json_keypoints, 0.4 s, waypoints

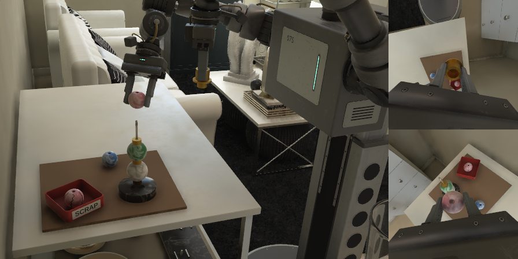R 586 -64 1044, 35 45 -82, 79 -62 0, 46. L 455 62 1153, 0 1 -100, 44 90 0, 33. Base. Camera 852 989 1483, -34 -83 -43, -93 36 4
{"right": {"points": [544.3, -118.8, 1142.6, 560.3, -44.0, 1044.4, 612.6, -84.8, 1044.3]}, "left": {"points": [455.6, 61.0, 1272.7, 467.1, 85.5, 1152.8, 443.7, 37.8, 1152.6]}, "base": [0.0, 0.0, 0.000]}

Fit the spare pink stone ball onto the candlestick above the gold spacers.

{"right": {"points": [563.5, -51.0, 1158.4, 583.8, 20.7, 1060.3, 628.2, -14.0, 1060.3]}, "left": {"points": [455.4, 61.5, 1273.0, 464.6, 81.2, 1153.1, 445.9, 42.9, 1152.9]}, "base": [-0.1, 0.0, 0.000]}
